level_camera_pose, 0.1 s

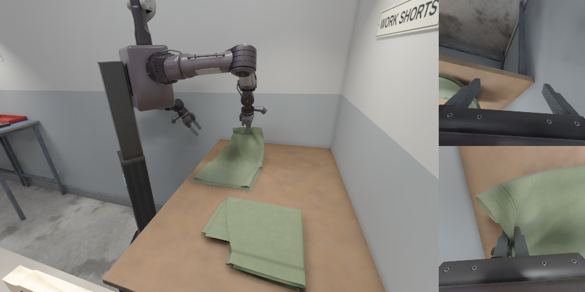R 151 407 1103, 8 97 24, -31 25 -92, 8. L -157 442 1259, 57 82 -4, 6 0 100, 110. Base. Camera 538, -2 40 91, 100 4 0
R538602526508597524469525408008 L461611565557582496506500600110 B500500500

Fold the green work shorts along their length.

R536598522510595530470532410007
